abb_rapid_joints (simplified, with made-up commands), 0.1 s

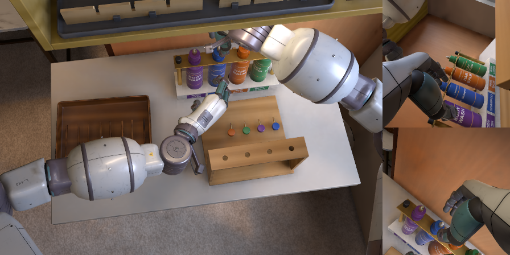R joints 96 34 -65 96 50 -80 45, 834 -74 280, 1 0 -100, 98 18 1, 45, tips 22 25 153, 30 91 155, 6 91 154. L joints 101 43 -104 122 -14 -48 61, 712 -29 195, 76 -7 -65, -35 79 -51, 67, tips 22 -14 154, 30 -101 155, 6 -101 155. Torso joints 482. Base. Camera 263 77 1195, 33 -4 -94, -13 -99 0
T_ROB_R: MoveAbsJ [96.0,34.0,-64.8,95.8,50.4,-80.2,45.0], v10, fine, tool0;
T_ROB_R: g_MoveTo 45.4;
T_ROB_R: Set_thumb [21.8,25.0,153.0];
T_ROB_R: Set_index [29.8,90.6,154.6];
T_ROB_R: Set_middle [5.6,91.0,154.3];
T_ROB_L: MoveAbsJ [101.5,42.7,-103.8,122.0,-14.3,-48.3,61.3], v10, fine, tool0;
T_ROB_L: g_MoveTo 66.7;
T_ROB_L: Set_thumb [21.8,-13.9,153.9];
T_ROB_L: Set_index [29.6,-101.2,154.6];
T_ROB_L: Set_middle [6.0,-100.8,154.6];
Set_torso [481.6];
Set_base [0.0,0.0,0.0];

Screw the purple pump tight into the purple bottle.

T_ROB_R: MoveAbsJ [96.3,34.4,-63.8,94.5,56.0,-76.2,34.1], v60, fine, tool0;
T_ROB_R: Set_thumb [22.4,25.6,152.9];
T_ROB_R: Set_index [29.9,90.8,154.6];
T_ROB_R: Set_middle [6.0,91.4,154.3];
T_ROB_L: MoveAbsJ [98.0,44.6,-100.0,122.9,-13.5,-48.6,67.7], v200, fine, tool0;
T_ROB_L: g_MoveTo 67.0;
T_ROB_L: Set_thumb [21.8,-14.5,153.8];
T_ROB_L: Set_index [30.6,-101.8,154.9];
T_ROB_L: Set_middle [6.0,-101.8,153.9];
Set_base [0.1,0.0,0.0];
